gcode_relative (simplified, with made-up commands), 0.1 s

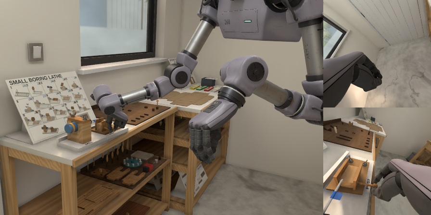R 432 -390 47, 14 -23 -96, -90 -43 -3, 1, tips 15 34 124, 21 56 126, 5 45 62, -12 43 56, -28 40 51. L 345 322 213, -3 16 -99, -100 5 4, 0, tips 14 -41 123, 21 -51 125, 5 -50 125, -11 -51 122, -29 -52 109. Base. Camera 670 887 493, -33 -91 -25, -94 33 4

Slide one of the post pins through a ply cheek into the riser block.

T1 G91 G1 X0.9 Y-0.7 Z0.0 A0.0 B0.0 C0.0 S0.2
T2 G91 G1 X0.0 Y0.0 Z0.0 A0.0 B0.0 C0.0 S0.3
